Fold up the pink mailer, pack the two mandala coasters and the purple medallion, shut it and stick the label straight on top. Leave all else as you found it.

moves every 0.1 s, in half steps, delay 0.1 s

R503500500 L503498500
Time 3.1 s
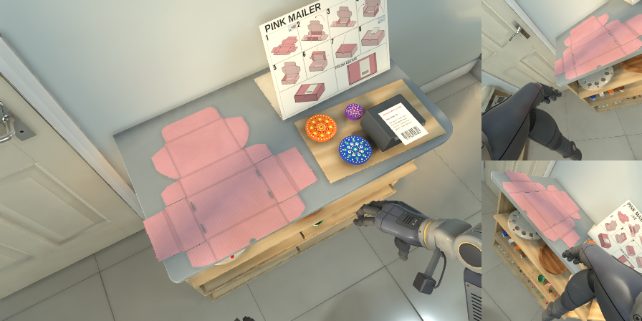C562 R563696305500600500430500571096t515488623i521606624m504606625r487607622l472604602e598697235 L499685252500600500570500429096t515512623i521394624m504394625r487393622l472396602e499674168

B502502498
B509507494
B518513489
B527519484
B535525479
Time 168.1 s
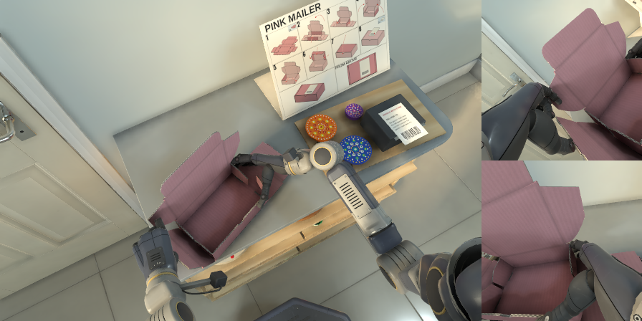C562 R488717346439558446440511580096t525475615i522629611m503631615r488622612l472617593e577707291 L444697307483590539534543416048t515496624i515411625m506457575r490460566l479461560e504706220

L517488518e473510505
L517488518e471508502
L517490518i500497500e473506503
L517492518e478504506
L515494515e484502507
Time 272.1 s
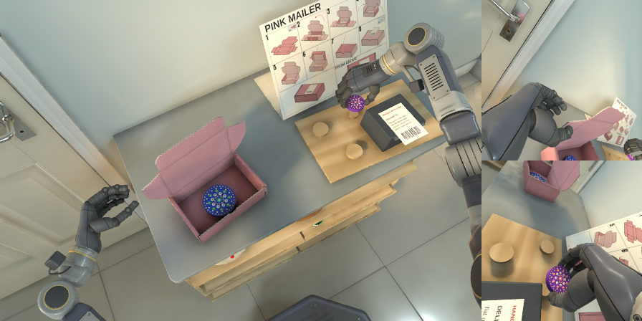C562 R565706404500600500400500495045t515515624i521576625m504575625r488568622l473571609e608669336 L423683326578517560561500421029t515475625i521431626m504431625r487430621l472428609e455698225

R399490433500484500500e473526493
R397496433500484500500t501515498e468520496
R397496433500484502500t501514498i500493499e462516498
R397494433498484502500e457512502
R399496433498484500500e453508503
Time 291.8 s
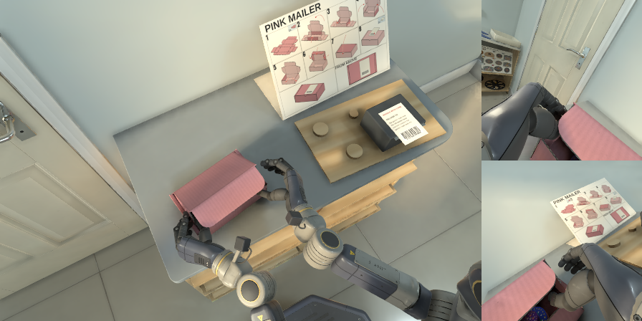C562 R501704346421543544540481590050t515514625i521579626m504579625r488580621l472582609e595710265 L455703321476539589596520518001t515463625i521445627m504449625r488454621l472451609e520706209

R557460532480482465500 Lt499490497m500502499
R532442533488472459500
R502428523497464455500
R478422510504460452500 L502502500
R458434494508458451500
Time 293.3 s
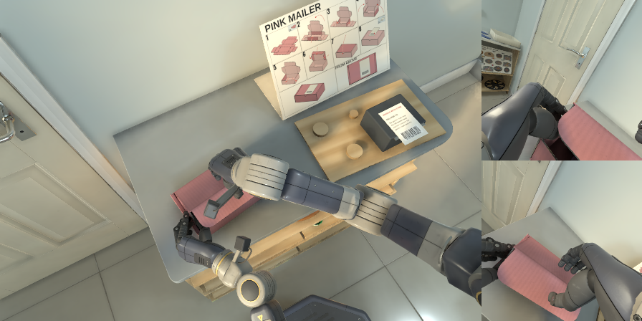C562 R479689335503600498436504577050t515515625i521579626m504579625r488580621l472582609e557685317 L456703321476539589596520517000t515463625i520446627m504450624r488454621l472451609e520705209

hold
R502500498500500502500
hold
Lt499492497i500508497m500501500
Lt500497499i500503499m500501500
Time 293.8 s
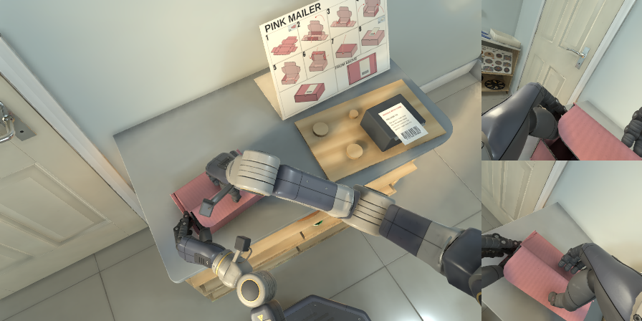C562 R478691334505600494435508575050t515515625i521579626m504579625r488580621l472582609e556685317 L456703321476539589596520517000t515463625i521446627m504450624r488454621l472451609e520705209

Lt500501500i500499500m500499500r500499500l500499500
Lt500502500i499498500m500497500r500497500l500497500
Lt499504500i499497500m500496500r500496500l500496500
Lt499505500i499497500m500495500r500495500l500495500
Lt500510500i500487499m500487501r500485500l500486500
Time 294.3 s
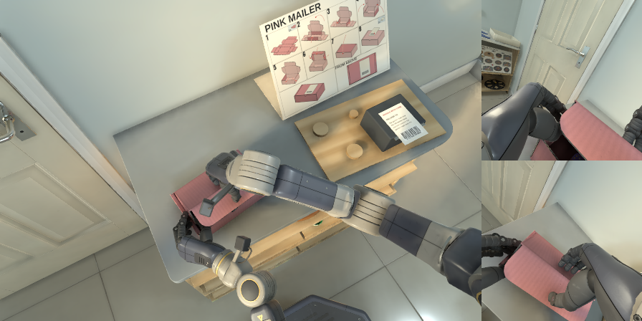C562 R478691334505600494435508575050t515514625i521579626m504579625r488580621l472582609e556685317 L456704321476540589596520517007t515466625i520442627m504447624r488450621l472447609e520705209

Lt500516500i500484500m500484501r500474501l500481500
Ri501500499 Lt500522500i501483499m500477501r500473500l499478501
Li501483499r500483500l500483500
Lt500509499i501489499m500487500r500489499l501488499
Ll501492499
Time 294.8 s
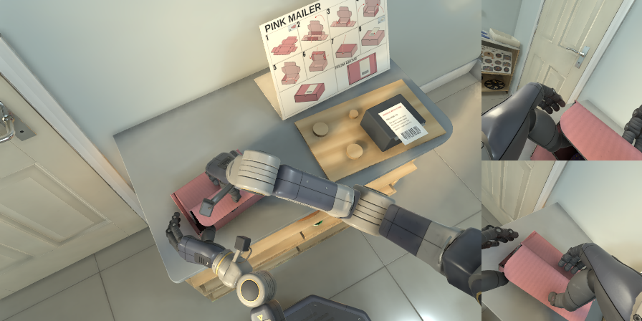C562 R478691334505600494435508575050t515515625i522579625m504579625r488580621l472582609e556685317 L456703321476540589596520517055t515490625i521419626m504421625r487420622l472420610e520705209

Lm500496500
Lr500499500l500497500
hold
Ri499500501
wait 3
Le484506497
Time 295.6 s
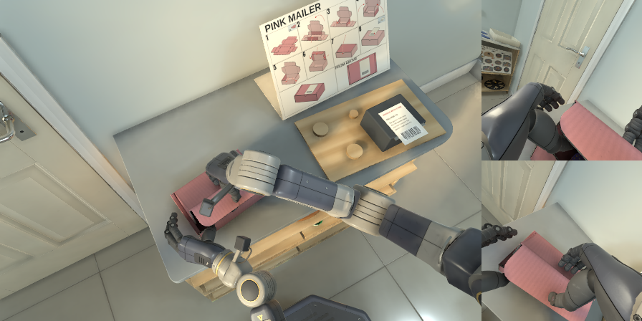C562 R478691334505600494435508575050t515515625i521580626m504580625r488580621l472582609e556685317 L456703321476540589596520517061t515491624i521415626m504416625r487415621l472413609e520705209

Le471510494
Ri500499499 Le467510493
Le469506494
Le471506494
L513500484e491498482
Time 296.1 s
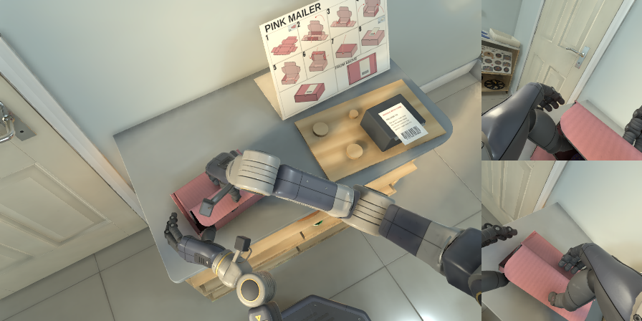C562 R478691334505600494435508575050t515515625i521579625m504580625r488580621l472582609e556685317 L456703321476540589596520517061t515491624i521415626m504416625r487415621l472413609e514707207

L531498459e525484458
L519496445493504495500
Rt500500499 L485492442480508488500
L460486445472512486500
Ri500500501 L453480462465516489500
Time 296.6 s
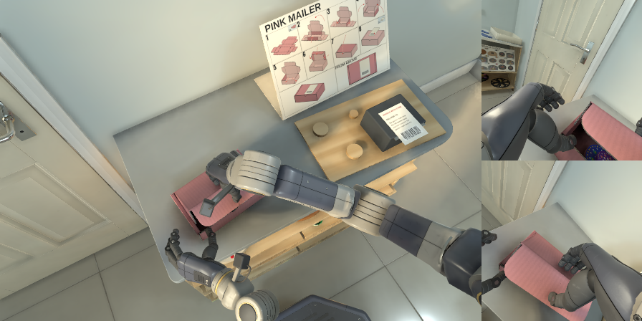C562 R478691334505600494435508575050t515515624i521579625m504580625r488580621l472582609e556685317 L456703309482550585598516511061t515491624i521415626m504415625r487415621l472413609e520703199

L455478483456522493500
L462478498449526498500
L472478509444528503500
Ri501500500 L475476515442530507500
L474478517439530508500
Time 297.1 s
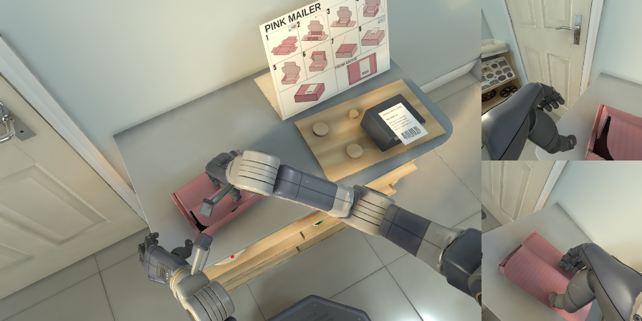C562 R478691334505600494435508575050t515514624i521579626m504580625r488580621l472582609e556685317 L445698306499582557598512484061t515491624i521415626m504415625r487415621l472413609e502710215

L474480519439528508500
L475482522441528509500
L479484522449532508500
L483488525462538509500
R505498497 L487494526480548510500
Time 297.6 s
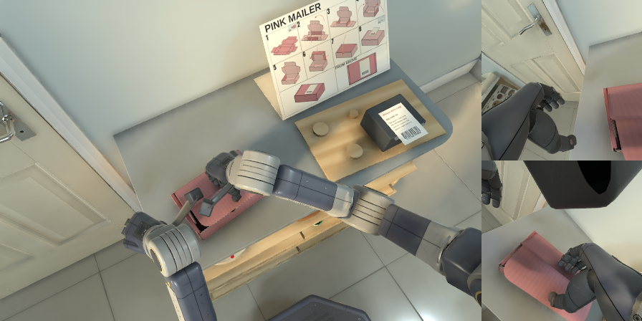C562 R478691334505600494435508575050t515514624i522579626m504580625r488580621l472582609e556685317 L439694311501600507587503451061t515491624i521415626m504415625r487415621l472413609e472704243

L489498526498558508500
Ri499500499 L492502529507562505500
R502500498 L493506533509562506500
L497508536509564506500
L497508536509564506500
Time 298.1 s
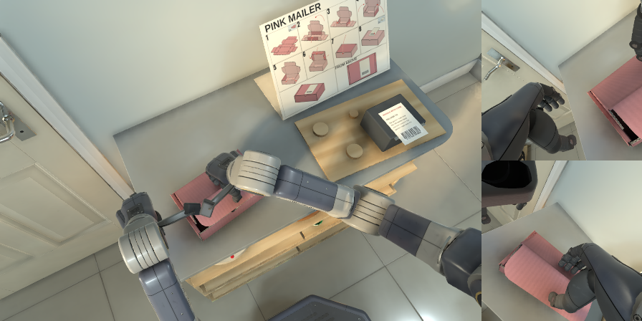C562 R478691334505600494435508575050t515514624i521580625m504580625r488580621l472582609e556685317 L436695319497600506547507412061t515491624i521415626m504415625r487415621l472413609e467702243

Ri500500501 L495506534509564504500
L495506534509564504500
L497508536509564506500
L497508536509562506500
Rm501499501 L497508534509562504500
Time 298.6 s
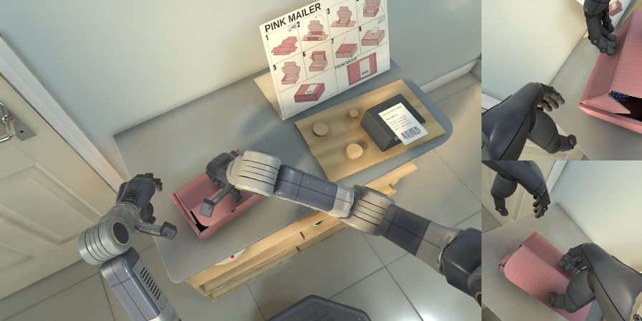C562 R478691334505600494435508575050t515514624i521580626m504580625r488580621l472582609e556685317 L434698330499599514487514402061t515491624i521415626m504415625r487415621l472413609e460698244

Ri501499500 L500508533509564504500
L504508531509564506500
Rm500499500 L506510532509564506500
L520522541505550505500
Ri499500500 L541538559504526503500
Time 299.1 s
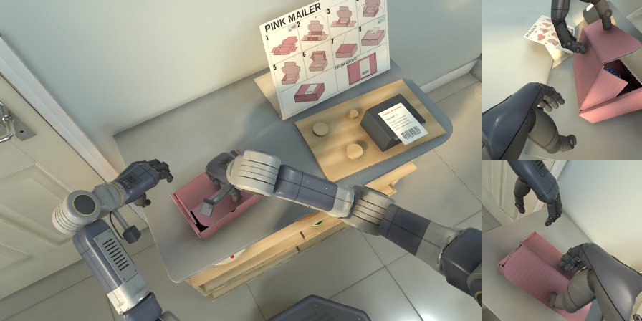C562 R478691334505600494435508575050t515514624i522579626m504579626r488580621l472582609e556685317 L434701340505598521434519427061t515491624i521415626m504415625r487415621l472413609e450687253

L562550567502508502500
L573552562
R502504500504502503500 L573546545
R497512505511502508500i500500499 L564536527502500500500
R494520511514500511500t500500501 L542520513
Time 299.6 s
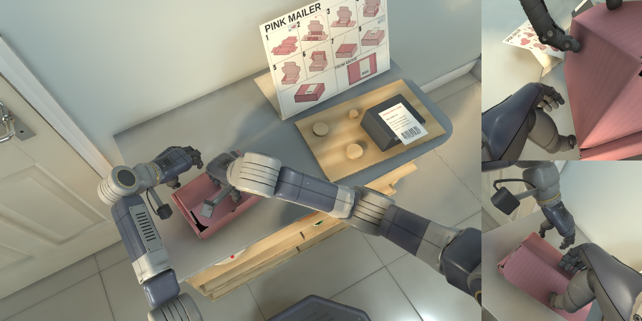C562 R478692335503600496435505576050t515514624i521579626m504579626r488580621l472582609e556685317 L451714355506598520428518433061t515491624i521415626m504415625r487415621l472413609e456686261

R493522513514500513500 L518506504
R493524513510500510500m500500499
R493526515507500507500t500503500 L502500498
R493526513509500508500i500500501m500499500r500497500l500496500 Lt501499501
R496524507512500511500t500507499i500498500m500498500r500494500l500494500
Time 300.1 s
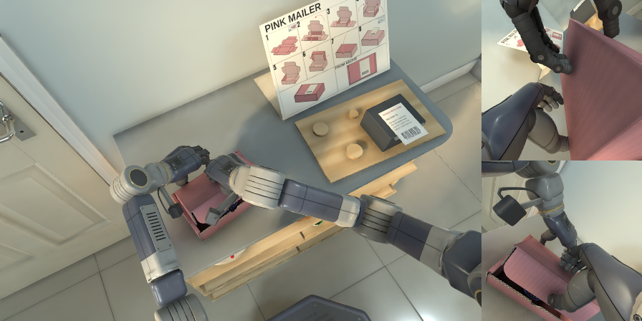C562 R475698338495600506435492576053t515511625i521579625m504579625r488580621l472582609e561691314 L455716356506598521428519433061t514491624i521415626m504415625r487415621l472413609e459688261

R504524501516502513500t501509499i500496500
R507524493519502516500i500497500
R513526488521500516500
R513524484519500516500 Lt502499500
R511518488512500513500t501505500i500499500
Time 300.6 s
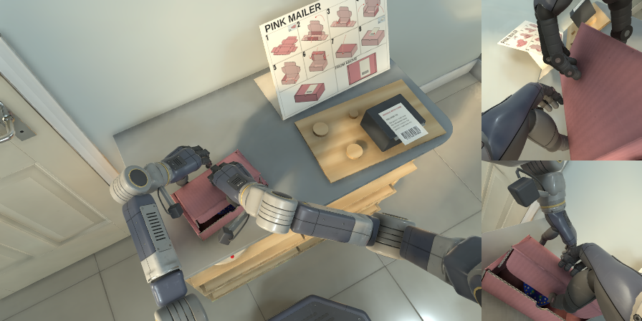C562 R476704337481596522438471573050t515514624i521579625m504580625r488574622l472577609e570699307 L455716356506598521428519433061t514491625i521415626m504415625r487415621l472413609e459688262

R507508493505500505500t500503500 Lt502499499
Rt500502500i500499500
Ri500498500m500497500
Rt500505500i500497500m500495500r500499500 Lt501501500
Rm500495499
